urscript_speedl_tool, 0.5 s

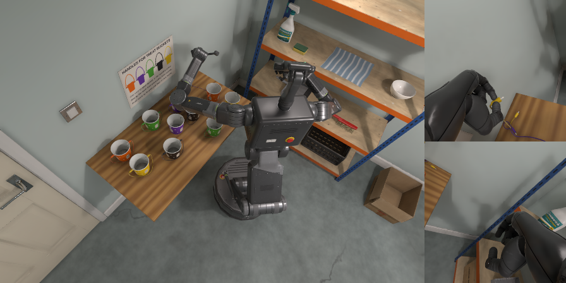R 525 1140 1233, -13 97 22, -51 -26 82, 11, tips 18 28 106, 18 65 108, 7 43 74, -10 40 66, -21 39 60. L -9 1100 1303, 2 97 24, 19 23 -95, 0, tips 18 -36 106, 19 -54 108, 7 -45 63, -10 -43 56, -22 -42 51. Base. Camera 2143, 6 85 52, 100 -7 0

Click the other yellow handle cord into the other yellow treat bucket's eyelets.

speedl(in_tool([0.000, 0.000, 0.000, 0.00, 0.00, 0.00]), a=5) # right
rq_move(225) # right
set_thumb([0.000, 0.000, 0.000]) # right
set_index([0.000, 0.000, 0.000]) # right
set_middle([0.000, 0.000, 0.000]) # right
set_ring([0.000, 0.000, 0.000]) # right
set_little([0.000, 0.000, 0.000]) # right
speedl(in_tool([0.010, -0.004, -0.043, 0.05, 0.05, 0.34]), a=5) # left
rq_move(254) # left
set_thumb([0.000, 0.000, 0.000]) # left
set_index([0.000, 0.000, 0.000]) # left
set_middle([0.000, 0.000, 0.000]) # left
set_ring([0.000, 0.000, 0.000]) # left
set_little([0.000, 0.000, 0.000]) # left
set_base([0.000, 0.000, 0.000])
